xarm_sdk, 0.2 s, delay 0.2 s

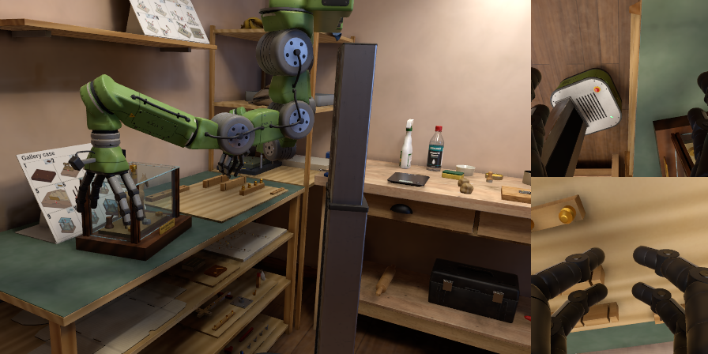R 344 -488 933, 16 -10 -98, 57 82 1, 23, tips 18 -19 147, 18 20 146, -18 19 147, -18 -19 147. L 440 449 1046, 0 0 -100, 92 -39 0, 126, tips 18 74 147, 18 -74 147, -18 -74 147, -18 74 147. Base. Camera 0 1332 1356, 10 -97 -23, -99 -11 4
right.set_servo_cartesian([344.4, -488.1, 932.8, 179.6, 11.0, 145.4])
right.set_gripper_position(156)
right.move_thumb(18.0, -19.5, 146.9)
right.move_index(18.4, 19.6, 146.5)
right.move_middle(-18.4, 19.0, 146.7)
right.move_ring(-18.4, -19.5, 146.5)
left.set_servo_cartesian([439.6, 449.4, 1045.7, -179.9, 0.2, 66.8])
left.set_gripper_position(850)
left.move_thumb(18.4, 74.0, 146.6)
left.move_index(18.4, -74.1, 146.5)
left.move_middle(-18.4, -74.1, 146.5)
left.move_ring(-18.4, 74.1, 146.5)
base.move(0.0, 0.0, 0.0)

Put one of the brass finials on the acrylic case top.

right.set_servo_cartesian([304.4, -525.6, 903.1, 180.1, 11.7, 142.7])
right.move_thumb(18.0, -19.7, 147.0)
right.move_index(18.4, 19.8, 147.0)
right.move_middle(-18.4, 19.3, 146.8)
right.move_ring(-18.4, -19.1, 146.7)
left.set_servo_cartesian([439.7, 449.4, 1045.7, -179.9, 0.1, 66.8])
base.move(0.0, -0.1, 0.0)
